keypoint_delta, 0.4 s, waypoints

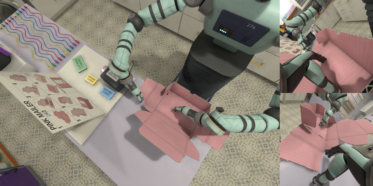R -77 715 243, 0 100 0, 54 1 -84, 70, tips 13 -2 104, 18 81 105, 4 81 105. L 168 728 130, -2 100 1, 82 2 -57, 81, tips 13 8 103, 18 -89 104, 3 -90 105. Base. Camera 1591, -8 94 33, 100 9 0

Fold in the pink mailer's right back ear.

R496503446496500503501500496t500500500i500501500m500500500 L498508501505498498505503499t500498501i500500500m501502501 B500500500
